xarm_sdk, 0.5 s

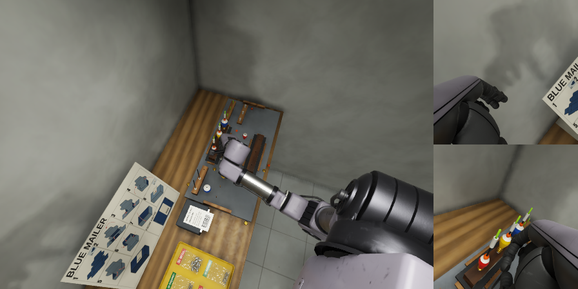R 428 -408 195, 16 11 -98, 56 -83 0, 0, tips 15 38 108, 21 52 109, 5 44 69, -11 41 62, -27 39 55. L 450 340 395, 0 0 -100, -100 0 0, 96, tips 15 12 123, 26 -105 124, 5 -106 125, -16 -106 122, -40 -102 103. Base. Head -54 60. Camera 199 -54 987, 29 -40 -87, -81 -58 0
right.set_servo_cartesian([428.4, -408.2, 195.2, -179.9, -11.5, 33.9])
right.set_gripper_position(0)
right.move_thumb(15.0, 38.3, 108.0)
right.move_index(21.3, 52.4, 109.4)
right.move_middle(5.0, 43.6, 69.5)
right.move_ring(-11.5, 40.9, 61.6)
right.move_little(-27.3, 38.6, 55.4)
left.set_servo_cartesian([449.6, 340.2, 395.4, 180.0, -0.1, -90.0])
left.set_gripper_position(850)
left.move_thumb(15.0, 12.0, 123.1)
left.move_index(25.9, -105.4, 124.4)
left.move_middle(5.0, -106.2, 125.3)
left.move_ring(-16.1, -106.3, 121.7)
left.move_little(-39.7, -102.0, 103.2)
base.move(0.0, 0.0, 0.0)
head.move(-54.3, 60.3)

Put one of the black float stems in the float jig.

right.set_servo_cartesian([360.6, -505.2, 195.9, -178.8, -12.3, 33.7])
right.move_thumb(16.2, 40.1, 107.5)
right.move_index(21.4, 49.9, 109.0)
right.move_middle(5.0, 43.6, 69.9)
right.move_ring(-11.4, 41.0, 61.6)
right.move_little(-27.1, 38.7, 55.3)
left.set_servo_cartesian([449.5, 340.0, 395.6, 180.0, 0.0, -90.0])
left.move_thumb(15.0, 11.9, 123.1)
base.move(-0.1, 0.3, 0.0)
